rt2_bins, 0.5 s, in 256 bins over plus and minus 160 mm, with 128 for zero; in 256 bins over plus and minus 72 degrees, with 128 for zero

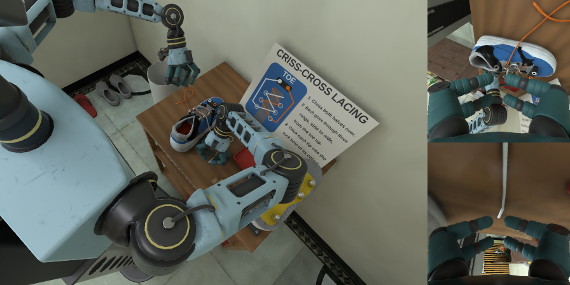R 355 -130 19, -49 -8 -87, 17 -99 0, 14, tips 19 -15 109, 19 15 109, -19 15 109, -19 -15 109. L 459 80 177, -31 -51 -80, 93 2 -37, 14, tips 19 15 109, 19 -15 109, -19 -15 109, -19 15 109. Base. Camera 87 -280 820, 38 21 -90, 63 -77 9

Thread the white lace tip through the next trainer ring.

0 128 128 118 128 128 109 223 128 128 128 128 128 128 128 128 128 128 128 128 128 128 128 128 128 128 223 128 128 128 128 128 128 128 128 128 128 128 128 128 128 128
